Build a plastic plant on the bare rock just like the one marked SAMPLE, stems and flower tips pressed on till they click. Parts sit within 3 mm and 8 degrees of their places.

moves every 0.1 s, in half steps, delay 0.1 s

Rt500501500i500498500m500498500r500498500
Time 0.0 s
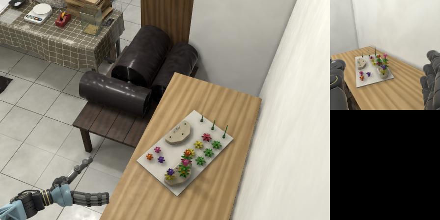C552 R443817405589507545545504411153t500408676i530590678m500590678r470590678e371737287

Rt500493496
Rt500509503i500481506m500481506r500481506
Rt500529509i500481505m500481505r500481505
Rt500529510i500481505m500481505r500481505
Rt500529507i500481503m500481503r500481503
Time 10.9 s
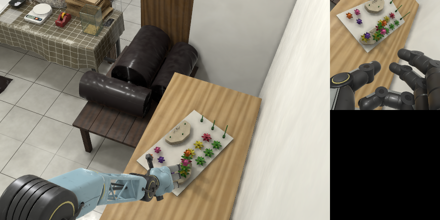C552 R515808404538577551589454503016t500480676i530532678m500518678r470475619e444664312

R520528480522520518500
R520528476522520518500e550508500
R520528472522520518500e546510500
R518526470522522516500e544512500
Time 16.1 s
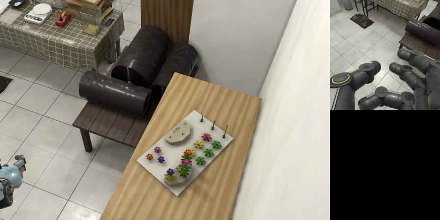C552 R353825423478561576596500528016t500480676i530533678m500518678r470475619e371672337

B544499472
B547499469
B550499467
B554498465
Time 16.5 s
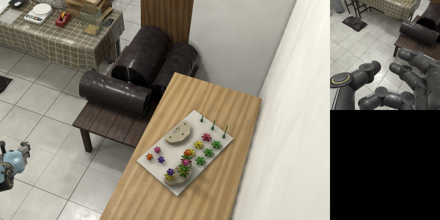C552 R353825441484562577598500520016t500480676i530532678m500518678r470475619e365672353

B557498462
B559498462
R502500500 B562498460
B565498458
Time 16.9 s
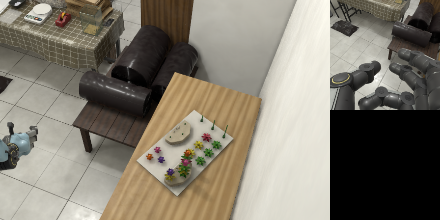C552 R357825463493562579600500509016t500480676i530532678m500518678r470475619e359672374

B567497456
B569497454
B571497454
B572497454
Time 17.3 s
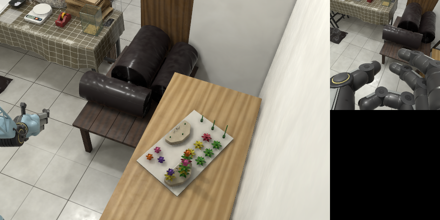C552 R364825486503562579600500497016t500480676i530533678m500518678r470475619e355672400

B574497452
B575496451
B576496450
B576496452
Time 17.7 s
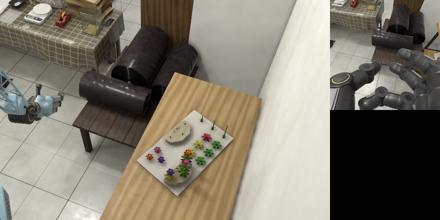C552 R378825516516562577598500480016t500480676i530533678m500518678r470475619e354672429

B577496452
B577496451
B577496451
B576496451
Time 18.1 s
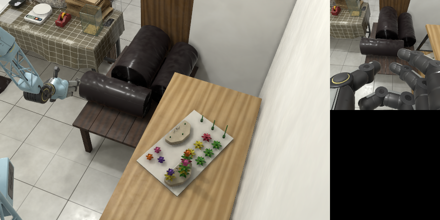C552 R394825541527562574594500466016t500480676i530532678m500518678r470475619e358672459

B576496452
B575497453
B574497453
B572496452
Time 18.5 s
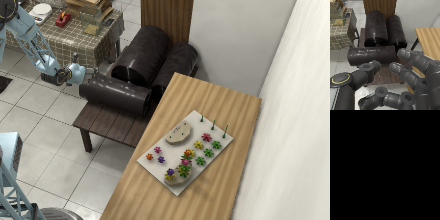C552 R413825564537562569588500453016t500480676i530532678m500518678r470475619e366672487

B571496453
B569497457
B567497458
B565497458
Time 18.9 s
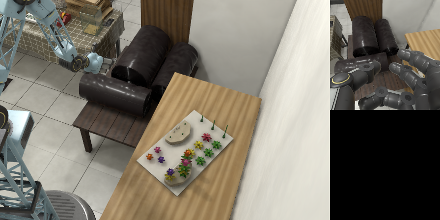C552 R433825580546562564581500442016t500480676i530532678m500518678r470475619e378672513

B562497460
B560497462
B557498464
B554498467
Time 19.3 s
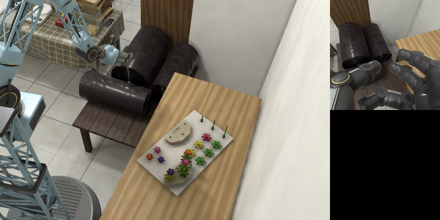C552 R457825595554562557572500431016t500480676i530533678m500518678r470475619e391672534

B550498468
R500500498 B547498470
B544498473
B541499475
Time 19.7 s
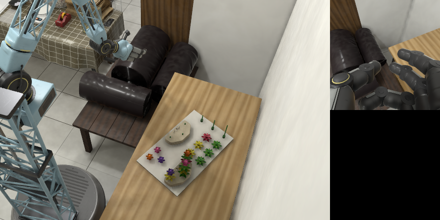C552 R474825603560562551565500424016t500480676i530532678m500518678r470475619e404672550

B537499479
B532499481
R500498500 B528499483
R498498500 B524499486
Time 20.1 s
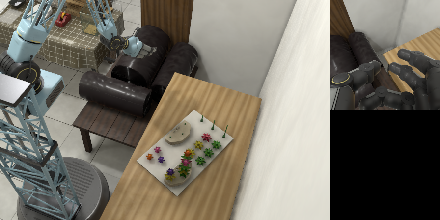C552 R488825608563562547560500420016t500480676i530532678m500518678r470475619e414672561

B520499489
R498500500 B516500492
B512500494
B508500495
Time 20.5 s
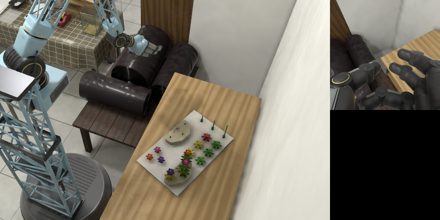C552 R494825611564562545557500418016t500480676i530532678m500518678r470475619e419672567

hold
B500500493
B499500483
B500500471
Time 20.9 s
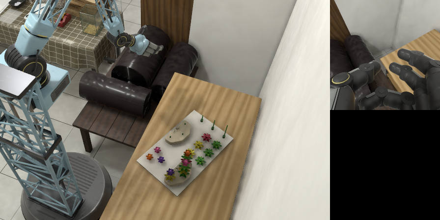C552 R496825611565562544556500417016t500480676i530532678m500518678r470475619e421672568

R504500498 B500500460
B500500451
B500500443
R500500498 B500500436
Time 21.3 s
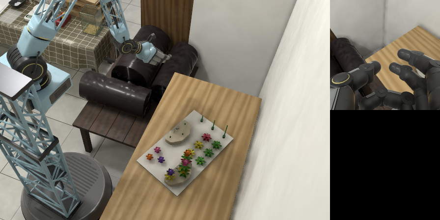C552 R507825595570562537547500412016t500480676i530532678m500518678r470475619e428672560

B500500431
R500500498 B500500428
B500500426
B500500426
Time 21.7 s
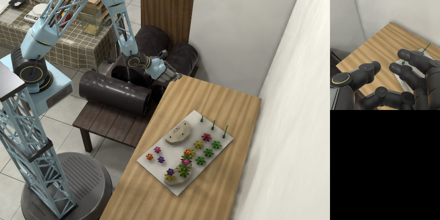C552 R524825558576562520526500403016t500480676i530532678m500518678r470475619e438672544

R500500500 B500500429
B500500433
B500499439
B499499447
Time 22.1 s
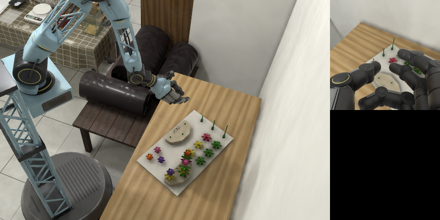C552 R531825521579562504505500400016t500480676i530533678m500518678r470475619e444672525

R500500502 B499499457
B500499467
B500499478
R500500504 B500499490
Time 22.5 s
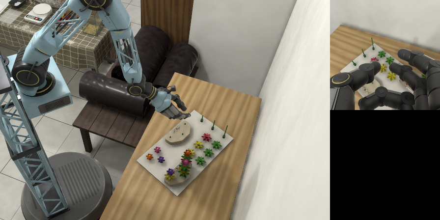C552 R532825500579562495494500400016t500480676i530533678m500518678r470475619e446672513

hold
hold
R500500502
hold
